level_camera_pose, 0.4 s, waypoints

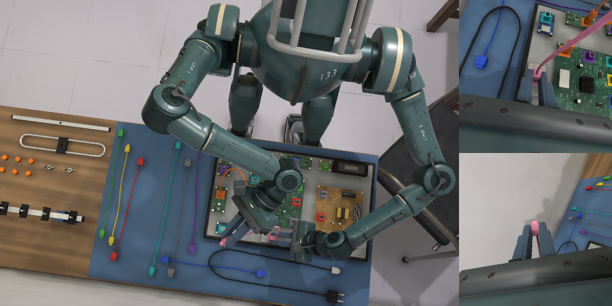R 6 1094 29, -62 45 -64, -47 43 77, 13. L 145 1368 34, -72 68 10, 15 0 99, 11. Base. Camera 1420, 1 98 21, 100 -1 0
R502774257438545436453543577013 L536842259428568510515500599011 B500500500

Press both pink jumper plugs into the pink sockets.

R501774257438546436453543577000 L536849259430570511515499599000
